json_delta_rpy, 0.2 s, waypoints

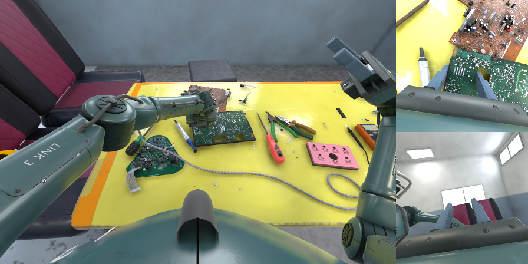R 452 -270 1010, 20 85 48, 97 -23 0, 44. L 643 -4 619, 46 7 -89, 14 -99 -1, 63. Base. Head 0 48. Camera 108 0 1159, 67 0 -74, 0 -100 0

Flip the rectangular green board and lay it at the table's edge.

{"left": {"position": {"x": 0.0, "y": -0.2, "z": 0.2}, "rotation": {"roll": 0.0, "pitch": -0.1, "yaw": 0.0}, "grip": 0.48}, "base": {"forward": -0.1, "left": 0.0, "turn_left": 0.0}, "head": {"pan": -0.1, "tilt": 0.0}}
